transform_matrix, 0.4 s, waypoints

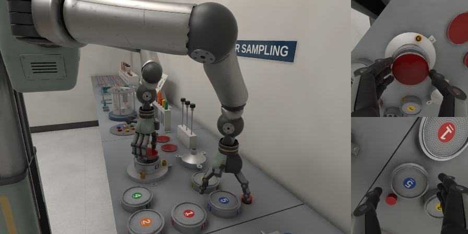R 530 -292 62, 1 -1 -100, -69 72 -1, 123, tips 0 -71 145, 23 69 147, 0 70 147, -23 70 147. L 347 -2 100, -2 -1 -100, 73 69 -2, 82, tips 0 52 145, 23 -42 147, 0 -47 147, -23 -42 147. Base. Camera 152 -817 527, 34 88 -32, 93 -36 2
right matrix: -0.719 -0.695 0.009 0.530 -0.695 0.719 -0.007 -0.292 -0.002 -0.012 -1.000 0.062; gripper: 0.123; thumb: 0.000 -0.071 0.145; index: 0.023 0.069 0.147; middle: 0.000 0.070 0.147; ring: -0.023 0.070 0.147
left matrix: -0.687 0.727 -0.015 0.347 0.727 0.687 -0.009 -0.002 0.004 -0.017 -1.000 0.100; gripper: 0.082; thumb: 0.000 0.052 0.145; index: 0.023 -0.042 0.147; middle: 0.000 -0.047 0.147; ring: -0.023 -0.042 0.147
base: 0.000 0.000 0.000

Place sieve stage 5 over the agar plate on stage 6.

right matrix: -0.719 -0.695 0.009 0.531 -0.695 0.719 -0.007 -0.290 -0.002 -0.011 -1.000 0.032; gripper: 0.121; thumb: 0.000 -0.069 0.145; middle: 0.000 0.069 0.147; ring: -0.023 0.069 0.147
left matrix: -0.687 0.727 -0.015 0.345 0.727 0.687 -0.009 0.000 0.004 -0.017 -1.000 0.083; gripper: 0.067; thumb: 0.000 0.043 0.145; index: 0.023 -0.037 0.147; middle: 0.000 -0.040 0.147; ring: -0.023 -0.038 0.146
